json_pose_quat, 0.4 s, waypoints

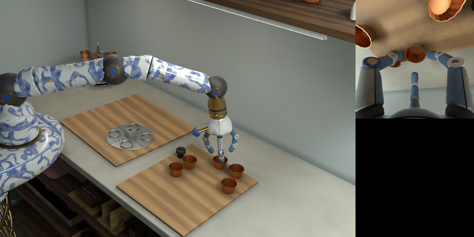R 558 -480 70, 11 -12 -99, 75 66 0, 61, tips 0 -38 146, 33 19 146, -33 19 146. Base. Camera -446 -1213 917, 63 59 -50, 70 -71 4
{"arm": {"position": [0.558, -0.480, 0.070], "rotation": [0.073, 0.412, 0.908, -0.032], "gripper": 0.061, "thumb": [0.000, -0.038, 0.146], "index": [0.033, 0.019, 0.146], "middle": [-0.033, 0.019, 0.146]}, "base": [0.000, 0.000, 0.000]}

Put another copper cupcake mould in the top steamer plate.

{"arm": {"position": [0.556, -0.480, 0.039], "gripper": 0.060, "index": [0.033, 0.018, 0.146]}}
